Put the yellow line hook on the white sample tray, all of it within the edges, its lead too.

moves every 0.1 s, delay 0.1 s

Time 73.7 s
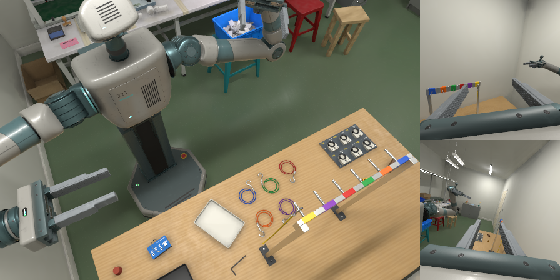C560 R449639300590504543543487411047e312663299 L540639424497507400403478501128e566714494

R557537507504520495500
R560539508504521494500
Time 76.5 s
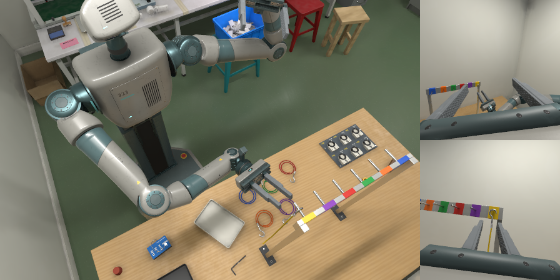C560 R558712313559465427422500437040e449719315 L540639424497507400403478501128e567714494

hold
hold
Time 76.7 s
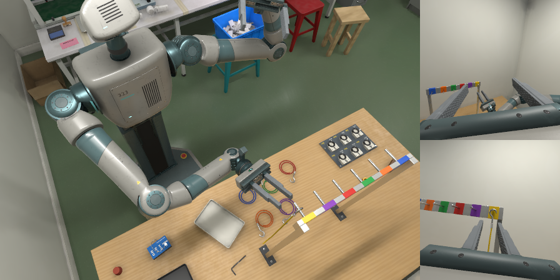C560 R558712313559466427422500437040e449719315 L540639424497507400403478501128e567714494

R498498500
R497497500
hold
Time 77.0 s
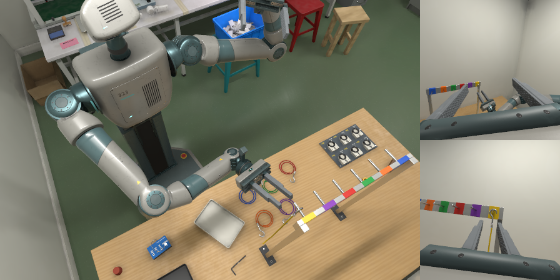C560 R558712313559466427422500437040e449719315 L540639424497507400403477501128e567714494

hold
hold
